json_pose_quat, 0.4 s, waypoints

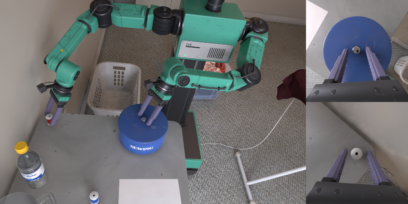R 368 -627 772, 27 -38 -88, -81 -59 0, 50. L 395 -246 848, 28 -36 -89, -79 -61 0, 46. Camera 981 -309 1544, -69 10 -71, 1 99 13
{"right": {"position": [0.368, -0.627, 0.772], "rotation": [0.112, 0.864, -0.441, 0.215], "gripper": 0.050}, "left": {"position": [0.395, -0.246, 0.848], "rotation": [0.103, 0.872, -0.430, 0.209], "gripper": 0.046}}

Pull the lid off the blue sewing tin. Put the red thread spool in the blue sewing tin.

{"right": {"position": [0.370, -0.630, 0.765], "rotation": [0.112, 0.864, -0.440, 0.216]}, "left": {"position": [0.395, -0.246, 0.847], "rotation": [0.104, 0.872, -0.430, 0.210]}}
